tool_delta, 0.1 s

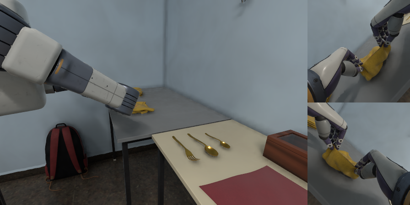R -178 286 891, 43 84 33, 63 -54 55, 0, tips 16 39 125, 21 54 127, 4 54 126, -13 47 122, -27 49 109. L -219 286 1008, 54 84 1, -84 54 3, 0, tips 16 -39 125, 21 -55 127, 3 -52 126, -13 -47 121, -28 -49 109. Camera 1142, 0 31 95, 100 0 0

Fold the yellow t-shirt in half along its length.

R505480508497499499499t503532484i499479491m501490494r500500500l499500500 L505521509503499500500t502469485i498522490m502510494r500499501l500500500
